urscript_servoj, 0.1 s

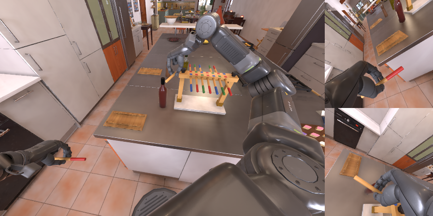R joints 84 65 -55 97 91 -83 1, 478 -329 346, 0 0 -100, 86 50 0, 7, tips 15 35 124, 24 57 125, 6 57 125, -10 43 56, -22 42 51. L joints 100 72 -112 126 65 -45 34, 400 238 141, 0 0 -100, -86 50 0, 7, tips 15 -36 124, 24 -58 125, 6 -58 125, -10 -43 55, -22 -42 51. Torso joints 390. Base. Head -28 45. Camera 61 -39 604, 62 -33 -71, -47 -88 0
servoj([1.4747, 1.1372, -0.9532, 1.6912, 1.5836, -1.4535, 0.0206]) # right
rq_move(236) # right
set_thumb([0.015, 0.035, 0.124]) # right
set_index([0.024, 0.057, 0.125]) # right
set_middle([0.006, 0.057, 0.125]) # right
set_ring([-0.010, 0.043, 0.056]) # right
set_little([-0.022, 0.042, 0.051]) # right
servoj([1.7398, 1.2617, -1.9619, 2.1989, 1.1265, -0.7797, 0.5868]) # left
rq_move(235) # left
set_thumb([0.015, -0.036, 0.124]) # left
set_index([0.024, -0.058, 0.125]) # left
set_middle([0.006, -0.058, 0.125]) # left
set_ring([-0.010, -0.043, 0.055]) # left
set_little([-0.022, -0.042, 0.051]) # left
set_torso([0.390])
set_base([0.000, 0.000, 0.0000])
set_head([-0.4917, 0.7858])

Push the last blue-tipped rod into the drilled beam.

rq_move(255) # right
set_thumb([0.016, 0.048, 0.120]) # right
set_index([0.022, 0.050, 0.123]) # right
set_middle([0.006, 0.052, 0.123]) # right
set_ring([-0.010, 0.044, 0.055]) # right
set_little([-0.021, 0.041, 0.052]) # right
rq_move(255) # left
set_thumb([0.017, -0.047, 0.121]) # left
set_index([0.023, -0.052, 0.123]) # left
set_middle([0.006, -0.052, 0.122]) # left
set_ring([-0.010, -0.042, 0.056]) # left
set_little([-0.021, -0.042, 0.051]) # left
set_base([-0.034, -0.055, 0.0426])
set_head([-0.4901, 0.7858])
